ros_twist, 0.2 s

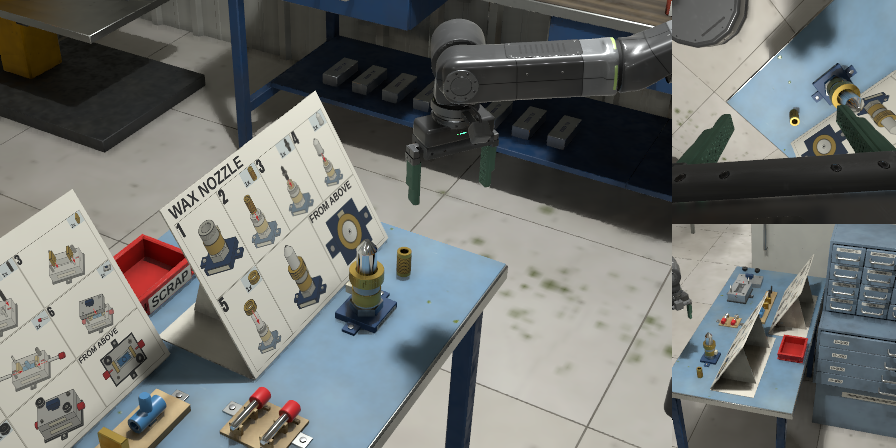R 517 259 245, 0 -1 -100, 46 89 -1, 110. Base. Camera -177 1330 1083, 53 -62 -58, -76 -65 -1

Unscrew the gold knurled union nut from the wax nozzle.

twist: {linear: {x: 0.112, y: 0.183, z: -0.057}, angular: {x: 0.03, y: 0.02, z: -0.58}}
gripper: {position: 0.110}
cmd_vel: {linear: {x: 0.000, y: 0.000}, angular: {z: 0.00}}
